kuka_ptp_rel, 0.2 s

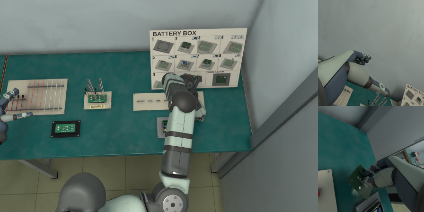R joints 114 27 5 73 69 -50 92, 396 -477 66, 1 -1 -100, -95 -31 0, 2, tips 13 32 105, 19 47 105, 6 47 105, -8 35 49. L joints 144 68 31 126 -14 13 1, 525 148 388, 29 -95 -9, -95 -28 -13, 81, tips 13 10 103, 18 -89 104, 3 -89 105, -11 -90 102. Torso joints 698. Base. Camera -4 -146 1279, 38 -14 -92, -33 -94 0

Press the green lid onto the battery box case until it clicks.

R: PTP_REL {A1 0.88, A2 -0.97, A3 4.74, A4 3.60, A5 0.36, A6 -4.32, A7 13.05}
R: GRIP(0.0)
L: PTP_REL {A1 0.17, A2 -0.02, A3 0.04, A4 0.04, A5 0.16, A6 0.03, A7 0.14}
